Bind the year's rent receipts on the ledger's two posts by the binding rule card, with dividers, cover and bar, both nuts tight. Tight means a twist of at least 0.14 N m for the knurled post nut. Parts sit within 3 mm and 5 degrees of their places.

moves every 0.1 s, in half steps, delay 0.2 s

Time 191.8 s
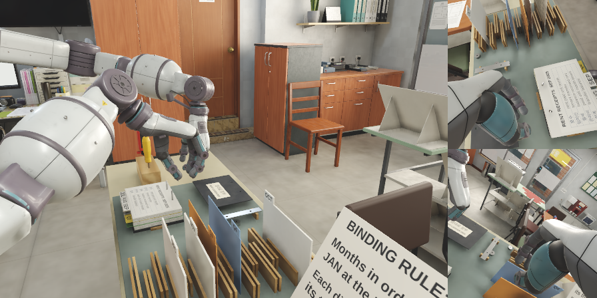C521 R475583431511599504592489537014t521541653i534575655m509575654e410566314 L465607506457586528450451572018t521461653i530423654m506423655e374524542

R504550498
R499536499
hold
hold
R500502500
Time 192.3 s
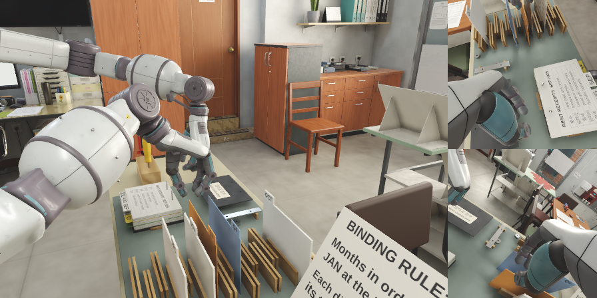C521 R477594430500600500593500537014t521541653i534575655m509575654e410567316 L465607506457586528450451572018t521461653i530423654m506423655e374524542

hold
hold
R500516500
R500536497
R499550499
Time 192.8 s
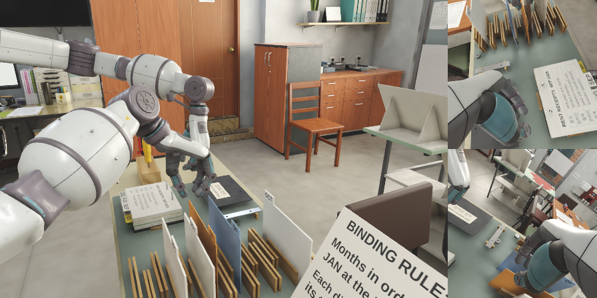C521 R477594430500600500593500537014t521541653i534575655m509575654e409567316 L466607506457586528450451572018t521461653i530423654m506423655e374523542

R500546497
R499544501
R500540500
R500526500
hold
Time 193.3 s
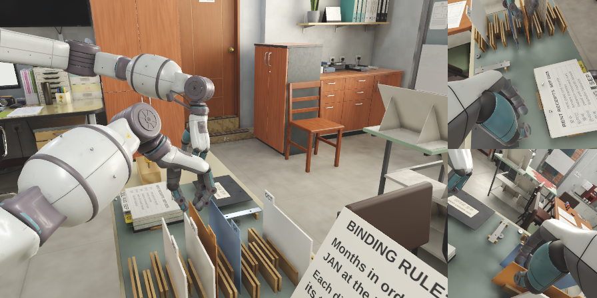C521 R477605430500600500593500537014t521541653i534575655m509575654e406571316 L466607506457586528450451572018t521461653i530423654m506423655e374523542

hold
hold
Rt500503500i500496500m500497500
Rt500504500i500495500m500495500
Rt500504500i500494500
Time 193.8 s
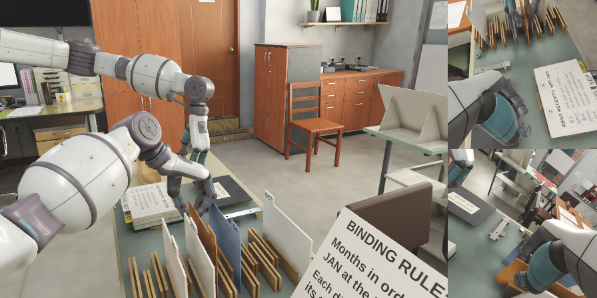C521 R477608430500600500593500537014t521541653i534574655m509575654e405572316 L466607506457586528450451572018t521461653i530423654m506423655e374523542

Rt500504500i500494500m500495500
Rt500504500i500494500m500495500
Rt500504500m500495500
Rt500499500i500498499m500499500
Rt501509497i498495498m499497498
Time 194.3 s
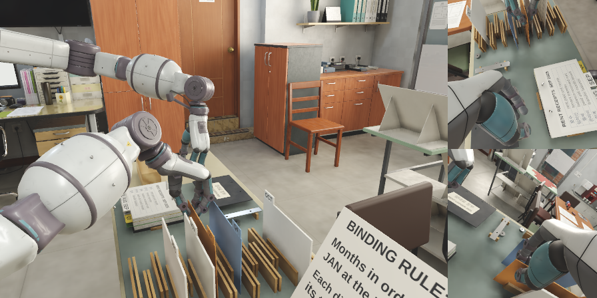C521 R477608430500600500593500537000t522546653i534566655m509567654e405573316 L466607506457586528450451572018t521461653i530423654m506423655e374523542

Rt502519493i497490496m499493496
Rt503526489i497487494m499489494
hold
Ri497486494
R501500501m498489495
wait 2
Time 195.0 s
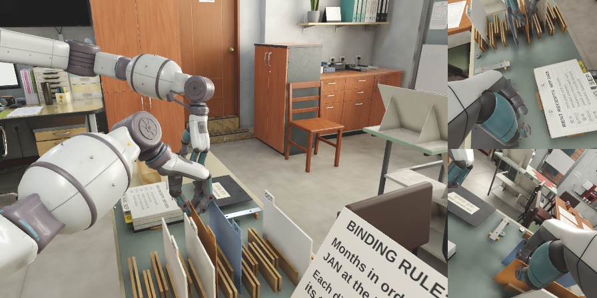C521 R478608430500600500593499537000t522549652i535565654m510566654e405573316 L466607506457586528450451572018t521461653i530423654m506423655e374523542

hold
R500492500e507490498
R500480500
R500462500
R499450499
R499436504
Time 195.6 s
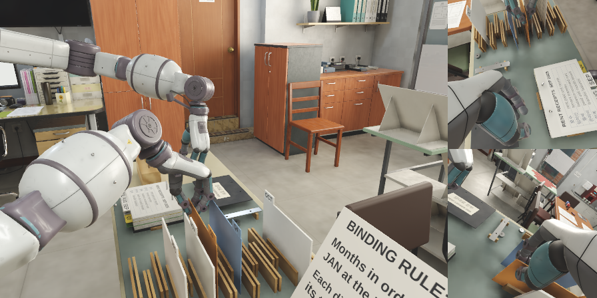C521 R478606430501600500593499537000t522548652i534565654m509565654e406571316 L466607506457586528450451572018t521461653i530423654m506423655e374523542

R498426511
R492416523e531466523
R488408530e537460531
R485400540e537456542
R482396546e536454550
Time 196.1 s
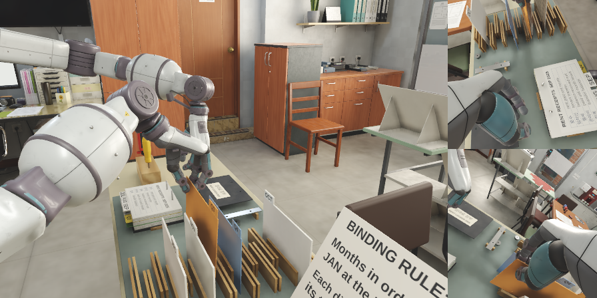C521 R477590432501600501593499537000t522548652i534564654m509566654e411566318 L465607506457586528450451572018t521461653i530423654m506423655e374523542

R481396547500500497500
R475406550501500493500
R468430549505500486500
R461464545510500474500
R453498539513500466500
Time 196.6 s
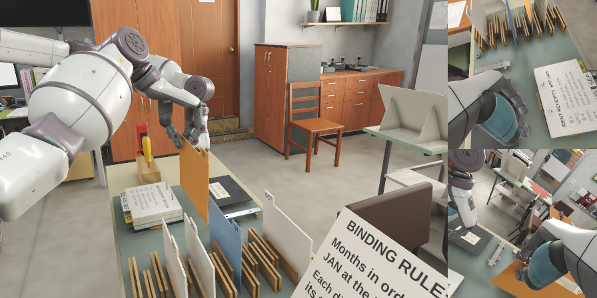C521 R472564443503600501593497537000t522548652i534564654m509566654e419555329 L465607506457586528450451572018t521461653i530423654m506423655e374524542

R453518533513500463500
R454522529516500463500e474540484
R456530530516498463500
R454534531516498463500
R452538532514498461500
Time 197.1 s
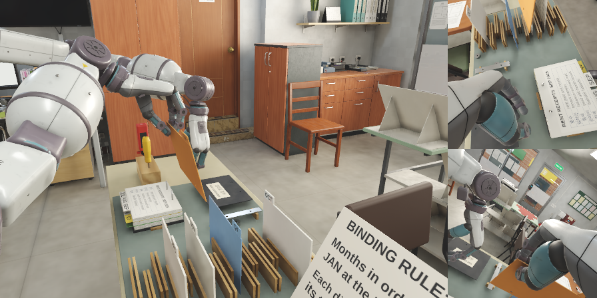C521 R462562453530595512588468535000t522549652i534564654m509566654e415561330 L466607506457586528450451572018t521461653i530423654m506423655e374523542

R449540532514500461500e460552499
R447542533516500463500e459550503
R445548536516500463500e456552509
R442554539513498463500e452554513
R438560541514498461500e451554520
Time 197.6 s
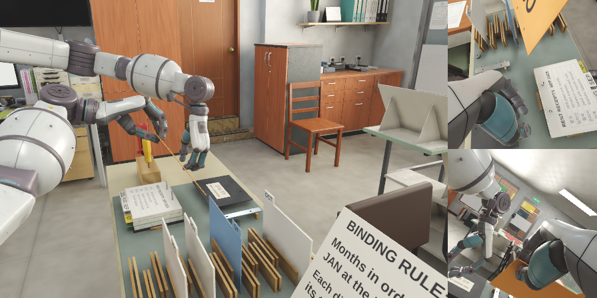C521 R451569462559577524572437528000t522549652i534564654m509566654e406574329 L466607506457586528450451572018t521461653i530423654m506423655e374523542

R432562544514498461500e450552527
R428570545516500463500e450548536
R430572547514500464500e454542544
R433572549513498466500e457536550
R440572548511498467500e461530554
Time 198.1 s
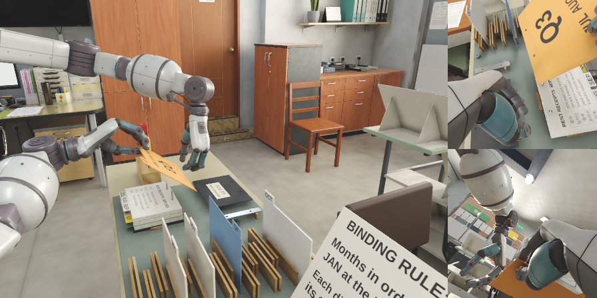C521 R437583473580551532548414519000t522549652i534564654m509565654e394587335 L465607506457586528450451572018t521461653i530423654m506423655e374524542

R448566547509498470500e466524561
R458562548509498473500e463522564
R466560548506498476500e444532560
R478556548505500480500e429538556
R483554545504500481500e424536555
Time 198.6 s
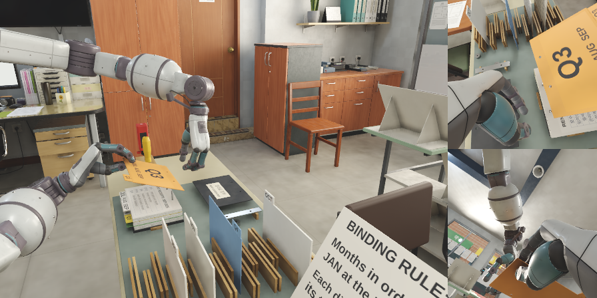C521 R423599485590523536521403509000t522549652i534564654m509565654e384595350 L466607506457586528450451572018t521461653i530423654m506423655e374524542

R486550542504500484500e436526555
R490536532502498489500e456514541
R496516516
hold
R501502499499500501500
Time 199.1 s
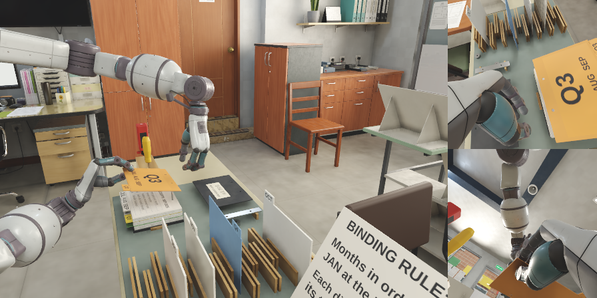C521 R418611496593507537506400505000t522549652i534564654m509565654e367602364 L465607506457586528450451572018t521461653i530423654m506423655e374524542

hold
R500504500500500500500
R500510500503502500500e482506508
R500516500506504500500e469510515
R500518500508504500500e467510518
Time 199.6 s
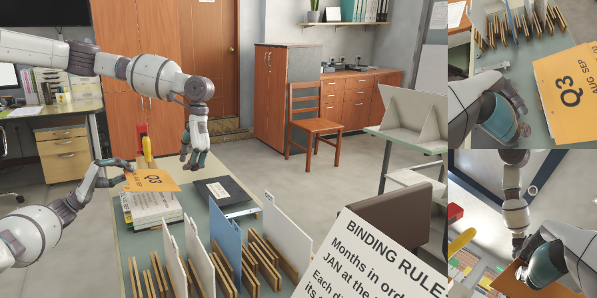C521 R418612496593507537505400505000t522549652i534564654m509565654e367602364 L466607506457586528450451572018t521461653i530423654m506423655e374524542

R501514499e478506515
Re488504508
hold
hold
R500502500501500499500
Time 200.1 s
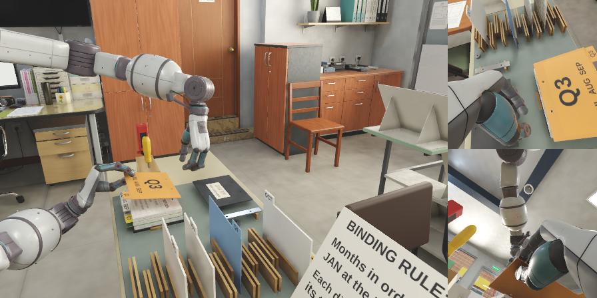C521 R419615496594505535505400500000t522549652i534564654m509565654e361604368 L466607506457586528450451572018t521461653i530423654m506423655e374523542

R499504501
R499508501501500499500
R500512500
R500514500
R500514500
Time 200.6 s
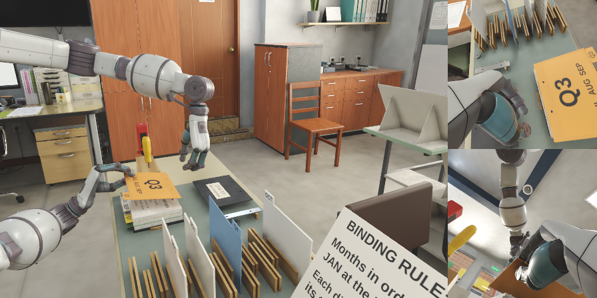C521 R419616496594504535504400499000t522549652i534564654m509565654e360604369 L466607506457586528450451572018t521461653i530423654m506423655e374523542

R500510500
hold
hold
hold
R500500500497500506500
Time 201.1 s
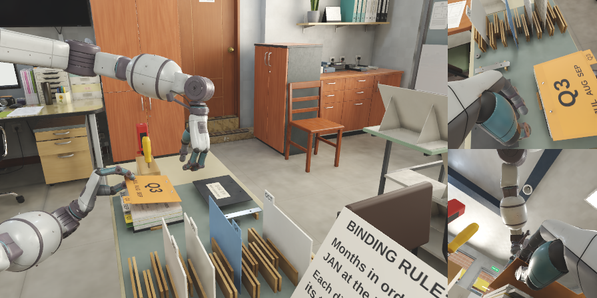C521 R419618496594504535504400499000t522549652i534564654m509565654e359604370 L466607506457586528450451572018t521461653i530423654m506423655e374523542

R500500500496500510500
R500502500492500517500
R501504499490500523500
R503504500488500527500t503523491m498489493
R503504500488500530500
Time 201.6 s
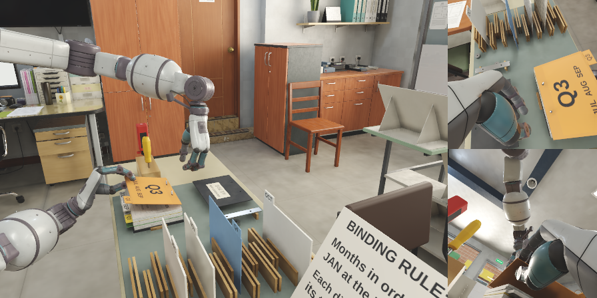C521 R419619496593514535514401503000t522549652i534564654m509566654e359605367 L466607506457586528450451572018t521461653i530423654m506423655e374523542

R503506500488500527500
R500504500491500522500
R503502500495500512500
R500502500
hold
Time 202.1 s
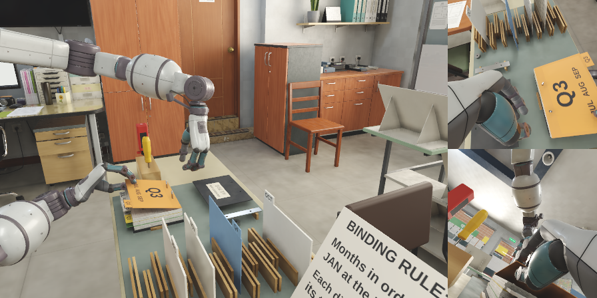C521 R419621496587537533535407512000t522548653i534564654m508565653e355608362 L465607506457586528450451572018t521461653i530423654m506423655e374523542

hold
R501500499497500503500t502519493i497490496m500492496
R501500499497500506500t501507498i499497499m500497499
R500498500497500506500t500499500i500501500m500501500
R500498500497498506500
R500498500497498506500i500501500m500501500
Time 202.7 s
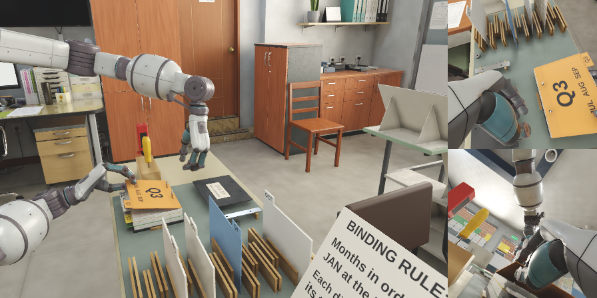C521 R419621496586539532537408513000t522547653i534565654m508565653e354608361 L465607506457586528450451572018t521461653i530423654m506423655e374523542

R500500500497498506500t500500499i500501500m500501500
R500498500497498506500t500498500i500503500m500503500
R500498500497498506500t500495500i501511501m500507500
R497498500497498506500t500494500i500510500m500507501
R496498499497500506500t500496500i499506500m501505501
